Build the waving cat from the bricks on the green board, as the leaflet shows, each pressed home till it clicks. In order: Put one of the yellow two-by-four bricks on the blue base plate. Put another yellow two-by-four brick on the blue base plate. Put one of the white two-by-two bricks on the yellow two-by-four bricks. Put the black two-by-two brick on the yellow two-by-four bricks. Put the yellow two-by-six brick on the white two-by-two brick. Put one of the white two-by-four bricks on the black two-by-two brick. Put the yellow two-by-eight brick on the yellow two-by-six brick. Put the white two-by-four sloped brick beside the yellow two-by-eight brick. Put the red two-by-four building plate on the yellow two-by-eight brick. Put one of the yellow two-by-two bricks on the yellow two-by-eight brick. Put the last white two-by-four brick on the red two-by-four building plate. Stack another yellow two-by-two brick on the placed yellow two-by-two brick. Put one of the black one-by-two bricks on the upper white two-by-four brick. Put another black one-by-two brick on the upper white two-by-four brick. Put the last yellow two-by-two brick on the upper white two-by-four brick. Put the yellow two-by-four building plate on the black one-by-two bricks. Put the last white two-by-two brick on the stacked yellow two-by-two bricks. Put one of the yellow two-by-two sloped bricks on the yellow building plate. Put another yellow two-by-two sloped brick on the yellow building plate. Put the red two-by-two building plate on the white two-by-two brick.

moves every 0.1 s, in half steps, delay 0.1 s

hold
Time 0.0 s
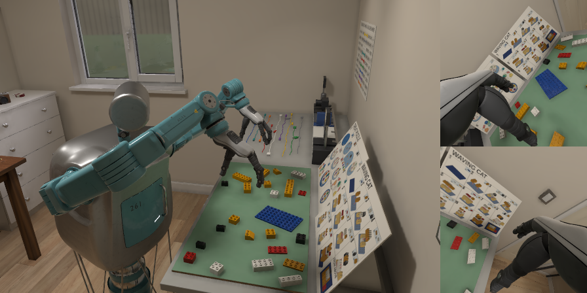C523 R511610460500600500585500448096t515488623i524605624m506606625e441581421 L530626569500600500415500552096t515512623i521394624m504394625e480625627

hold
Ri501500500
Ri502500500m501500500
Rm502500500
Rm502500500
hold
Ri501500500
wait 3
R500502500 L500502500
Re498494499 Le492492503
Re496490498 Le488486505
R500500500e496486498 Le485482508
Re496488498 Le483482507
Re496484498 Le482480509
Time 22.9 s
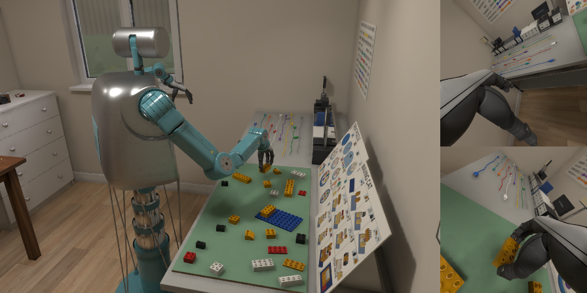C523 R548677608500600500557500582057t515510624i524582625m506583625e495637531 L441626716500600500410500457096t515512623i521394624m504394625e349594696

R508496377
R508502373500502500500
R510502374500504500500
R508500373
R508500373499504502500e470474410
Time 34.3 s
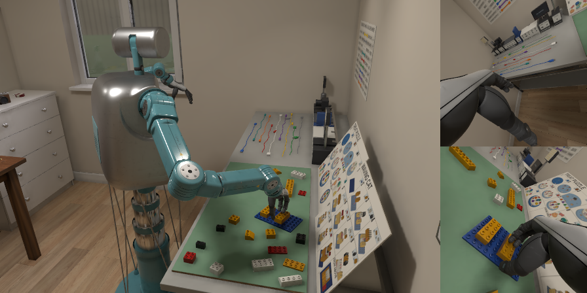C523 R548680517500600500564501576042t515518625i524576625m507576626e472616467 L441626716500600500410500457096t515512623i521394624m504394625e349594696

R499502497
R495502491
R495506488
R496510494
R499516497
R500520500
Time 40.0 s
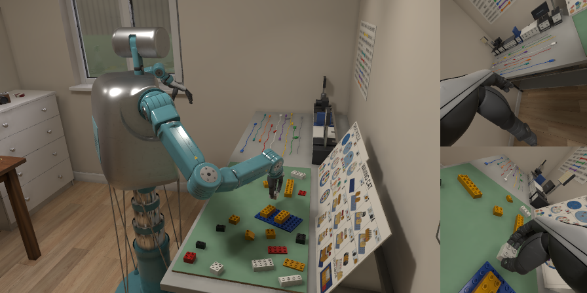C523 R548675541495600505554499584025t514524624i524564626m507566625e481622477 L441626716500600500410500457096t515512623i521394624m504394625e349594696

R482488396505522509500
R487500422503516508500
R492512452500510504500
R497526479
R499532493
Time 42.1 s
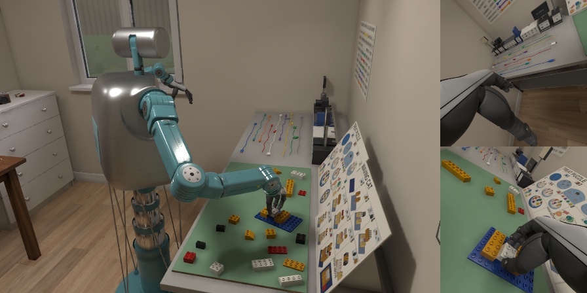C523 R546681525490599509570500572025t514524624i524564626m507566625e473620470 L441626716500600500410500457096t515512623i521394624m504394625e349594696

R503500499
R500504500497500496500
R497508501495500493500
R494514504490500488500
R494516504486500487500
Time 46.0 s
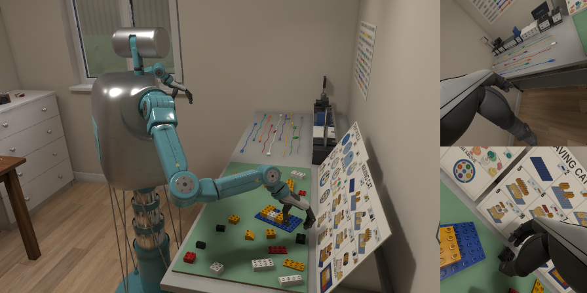C523 R562678495500600501598500480045t515517625i524577625m506577625e468628475 L441626716500600500410500457096t515512623i521394624m504394625e349594696

R512510479500520500500
R507508490498510499500
hold
R500500500
R500500500500500500500
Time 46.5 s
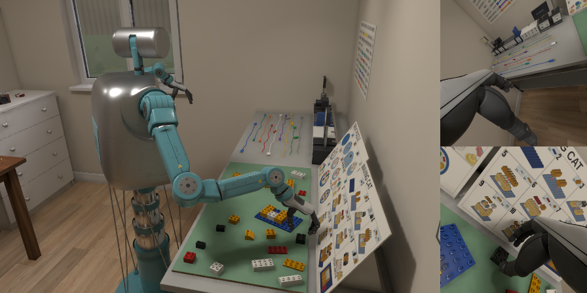C523 R564679491500600500595500468045t515517625i524577625m506577625e471630478 L441626716500600500410500457096t515512623i521394624m504394625e349594696

hold
R500508500
R500524500
R500536500
R500538500
R500528500t500506500i500495500m500495500
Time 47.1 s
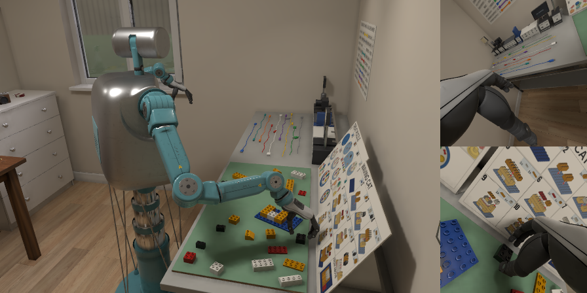C523 R564684491500600500595500468045t515517625i524577625m506577625e470632479 L441626716500600500410500457096t515512623i521394624m504394625e349594696

R500516500
Rt500506500i500495500m500495500
Rt500505500i500495500m500495500
Rt500504500i500495500m500495500
Rt500504500i500495500m500495500
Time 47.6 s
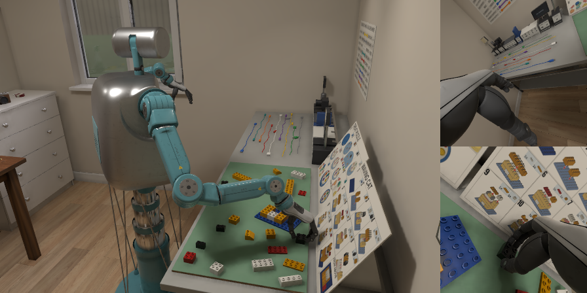C523 R565687491500600500595500468031t515524625i524570625m506570625e470633481 L441626716500600500410500457096t515512623i521394624m504394625e349594696

Rt500500499i500495500m500499500
Rt500506498i499497499m500498499
R500492500t501517495i499494498m500493497
R502478501t503527492i498490497m500489496
R508470506500494500500t503527491i498488496m499488495
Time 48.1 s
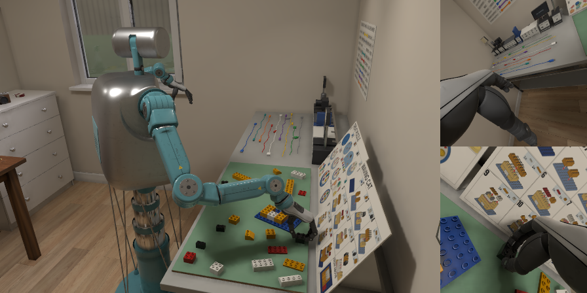C523 R565686491500600500595500468027t515526624i524568625m506568625e470633480 L441626716500600500410500457096t515512623i521394624m504394625e349594696

R514468516501484503500i498487496m499487495
R520474523503474504500
R525480532504466502500
R522488533504466502500
R519492529504470502500
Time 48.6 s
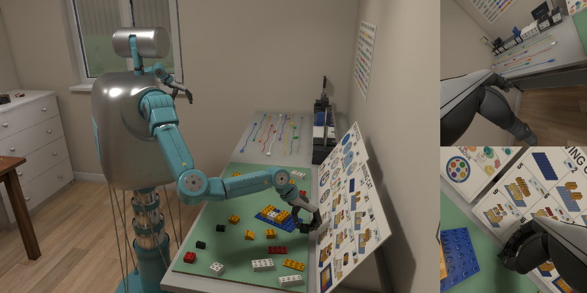C523 R569679497498600502599502488025t515527624i523568625m506568625e475629478 L441626716500600500410500457096t515512623i521394624m504394625e349594696

R514494518502480501500
hold
R501500503
hold
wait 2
R499498511500494500500
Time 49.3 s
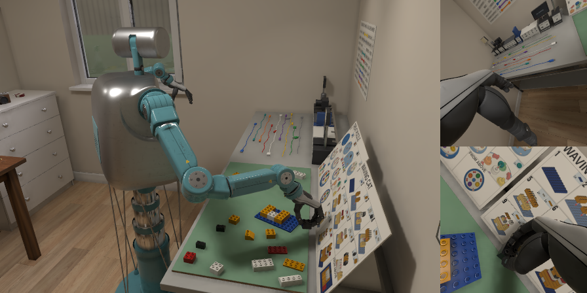C523 R571679500497600502600503499025t515527624i523568625m506568625e478627479 L441626716500600500410500457096t515512623i521394624m504394625e349594696

R496496531502480501500e507488495
R492492558504462502500e512478488
R483488581504446502500e518470486
R470490594505436503500e519466485
R456490594508432502500e519460483
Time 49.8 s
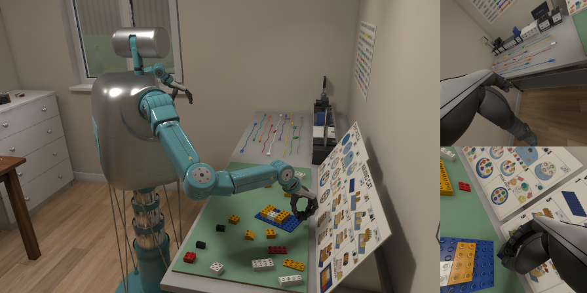C523 R568677513495600503596504529025t515527624i523568625m506568625e481623477 L441626716500600500410500457096t515512623i521394624m504394625e349594696

R447492586510434503500e518458482
R444494569510442503500e515458483
R449496551510454503500e511464486
R459498534508466502500e508472488
R476498517506480501500e505484494
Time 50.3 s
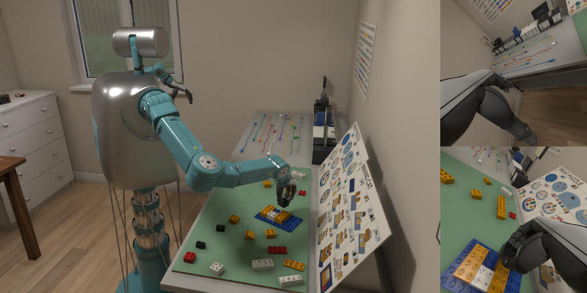C523 R555675532492599507569501572025t515527624i523568625m506568625e485613473 L441626716500600500410500457096t515512623i521394624m504394625e349594696

R490500506e502494496
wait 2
Rt502525492
hold
R500508500
R498520499502498501500
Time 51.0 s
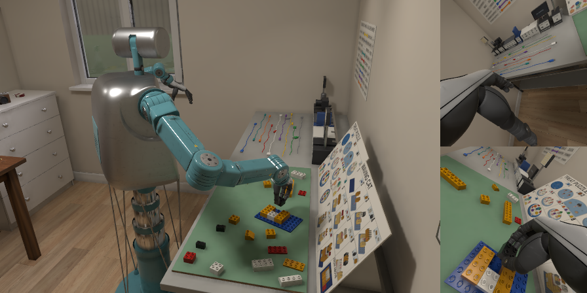C523 R553675533491599508565500576025t515527624i523568625m506568625e485611472 L441626716500600500410500457096t515512623i521394624m504394625e349594696

R497526501504496502500
R498520499
R500512500
R500508500
R501506498
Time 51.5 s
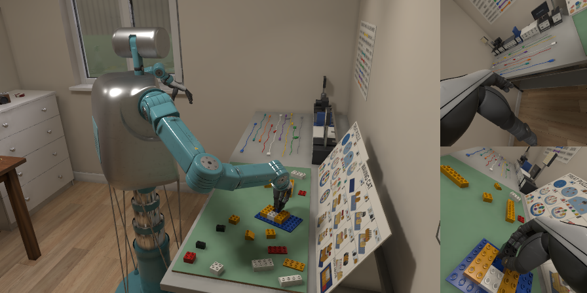C523 R553680533490599510564499577026t515527624i523568625m506568625e485614473 L441626716500600500410500457096t515512623i521394624m504394625e349594696

hold
R504502497
hold
R500502500497500496500
R497506501495500496500
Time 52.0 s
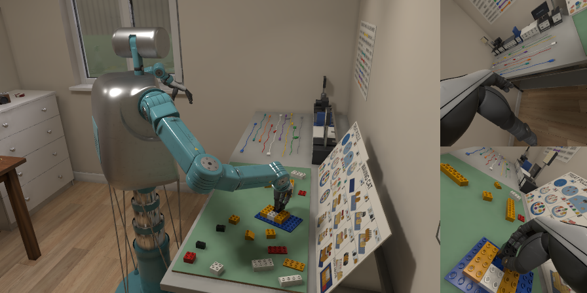C523 R553681533490599510564499577026t515527624i523568625m506568625e485614474 L441626716500600500410500457096t515512623i521394624m504394625e349594696

R496512503491500491500
R496516505489500486500
R496514505489500486500
R496510503
R497512501
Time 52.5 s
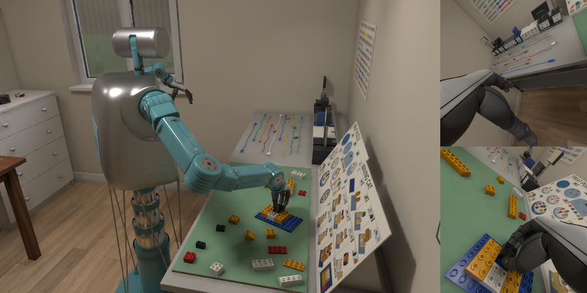C523 R553684533499600502564499577026t515527624i523568625m506568625e484614473 L441626716500600500410500457096t515512623i521394624m504394625e349594696

R498514499
R498516499
R498520499
R498522499
hold
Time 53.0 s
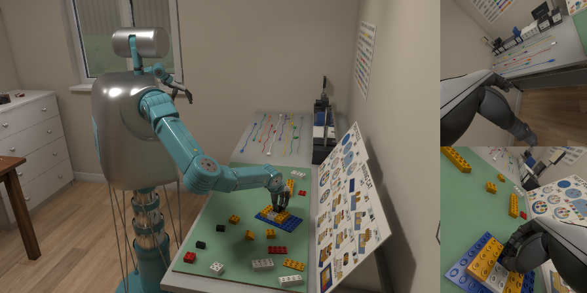C523 R553686533500600502564499577025t515527624i523568625m506567625e484616473 L441626716500600500410500457096t515512623i521394624m504394625e349594696

R498512499
R498506499
R498502499
hold
hold
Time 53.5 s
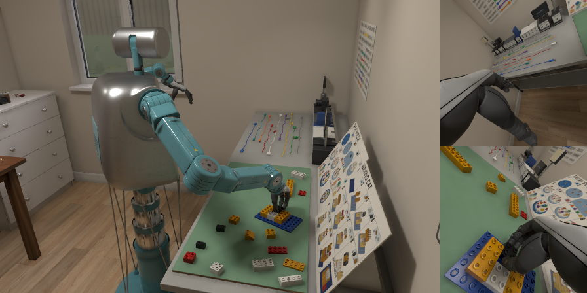C523 R553686533500600501564499577025t515527624i523568625m506567625e484615473 L441626716500600500410500457096t515512623i521394624m504394625e349594696

R500502500t501519495i500491498m500491497
R499500502t500507498i500497499m500497499
R501500503t500499500i500501500m500501500
R503500504t500499500i499501500m500501500
Rt500499500i500502500m500502500
R501496503t500499500i500503500m500503500
R501486503t500495500i500504500m500504500
R498474504
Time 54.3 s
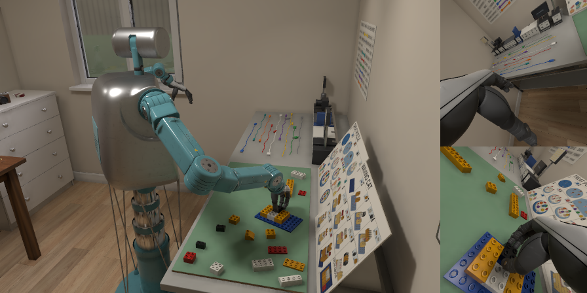C523 R553685534500600501564499577031t514523624i523570625m506570625e484616474 L441626716500600500410500457096t515512623i521394624m504394625e349594696

R496466509t501496500i500502500m500502500
R494466513i500502500m500503500
R493470519t500497500i501504500m500504500
R490470524t500497500
R484462537500502500500t500498500
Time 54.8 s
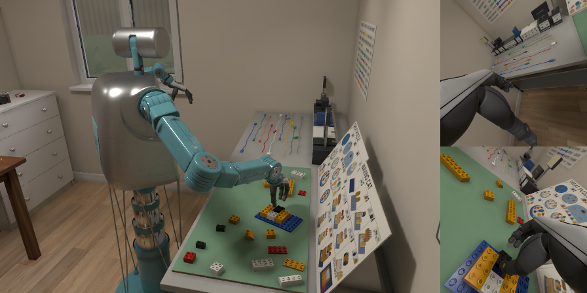C523 R552677537500600501564499577043t515518624i524576625m506576625e485612472 L441626716500600500410500457096t515512623i521394624m504394625e349594696

R477452551
R469444569500502500500
R461442585500502500500
R455448596499504502500
R452458603499504502500
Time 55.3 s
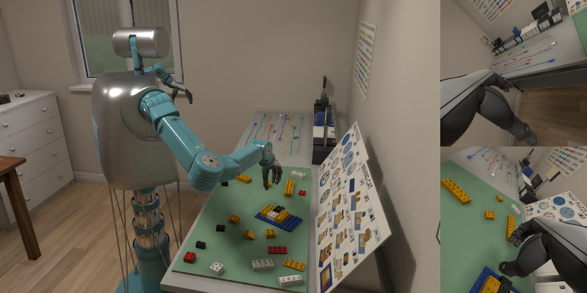C523 R545665551500600501565499576045t515517624i524577625m506577625e487613474 L441626716500600500410500457096t515512623i521394624m504394625e349594696

R451476610500504500500
R449492613
R448512612500502500500
R449526609500504500500
R455540598500504500500
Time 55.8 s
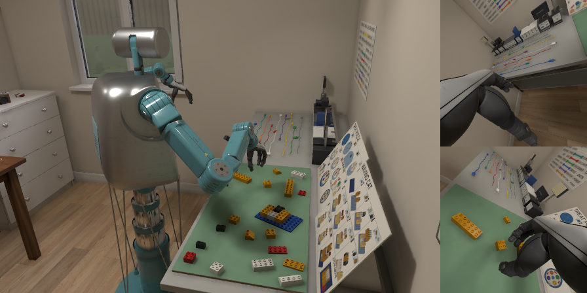C523 R532660580500600501567500574045t515517624i524577625m506577625e493628494 L441626716500600500410500457096t515512623i521394624m504394625e349594696

R461546585
R468550571498502499500
R474548558
R480542541500502500500
R485536531
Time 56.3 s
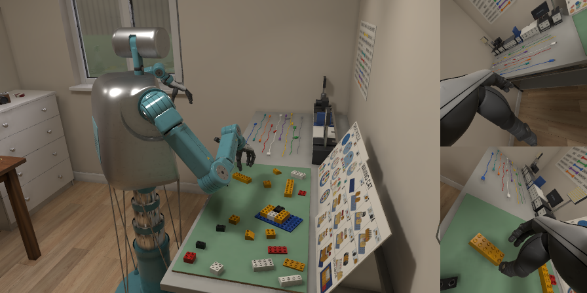C523 R522673602500600499569500572045t515517624i524577625m506577625e489640515 L441626716500600500410500457096t515512623i521394624m504394625e349594696

R490530522
R491524518
R496514509
hold
R500500500
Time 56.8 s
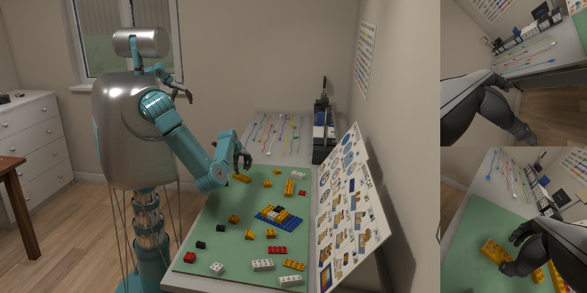C523 R520679607500600500570500572045t515517624i524577625m506577625e487642519 L441626716500600500410500457096t515512623i521394624m504394625e349594696

hold
hold
R501516498
R501532498
R501538498
R500534500t500503500i500498500m500498500
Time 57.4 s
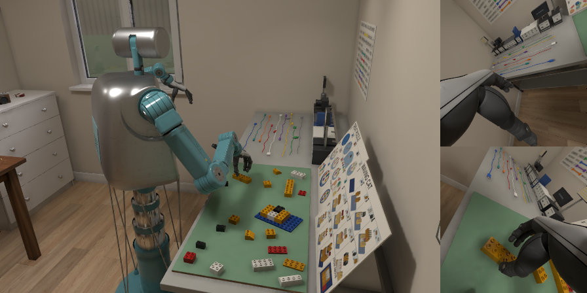C523 R520682606500600500570500572045t515517624i524577625m506577625e486643518 L441626716500600500410500457096t515512623i521394624m504394625e349594696

R500522500t500506500i500496500m500496500
R500510500i500496500m500496500
Rt500504500i500496500m500496500
Rt500504500i500496500m500496500
Ri500496500m500496500
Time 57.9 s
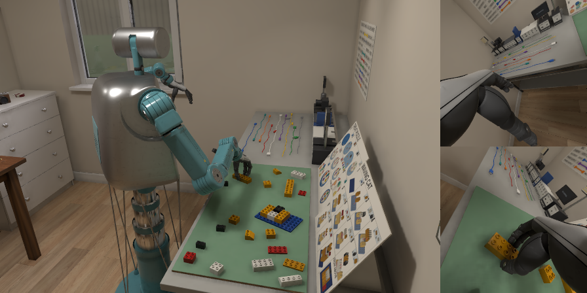C523 R520687606500600500570500572035t515522624i524573625m506573625e485644518 L441626716500600500410500457096t515512623i521394624m504394625e349594696

Rt500504500i500496500m500496500
Rt500504500i500496500m500496500
R501498498t500499500i500501500m500501500
R501488498t501509498i499496499m500496499
R502474496t502520494i498492498m500492497
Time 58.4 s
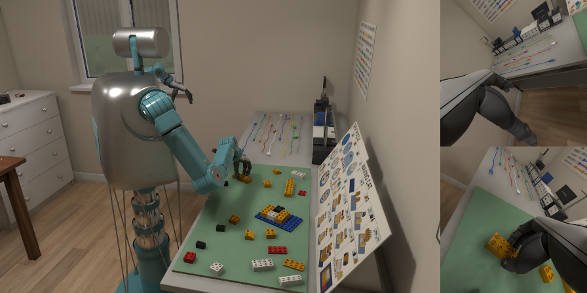C523 R520687606500600500570500572030t515524625i524569625m506569625e485644518 L441626716500600500410500457096t515512623i521394624m504394625e349594696

R503466490t502527491i498487497m499487495
R505466480
R509468473i499486496m499487495
R512470461
R516468443e515472445
